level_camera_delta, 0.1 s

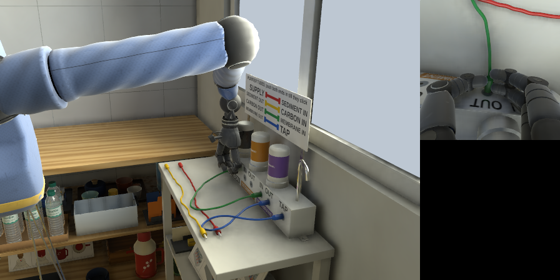R 71 594 1338, 0 100 0, -40 -1 92, 4, tips 0 -16 159, 15 9 159, -15 13 160. Base. Camera 641, 0 33 94, 100 0 0

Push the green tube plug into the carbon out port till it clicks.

R500500500500500500496t500511493i500492496m500490495 B500500500
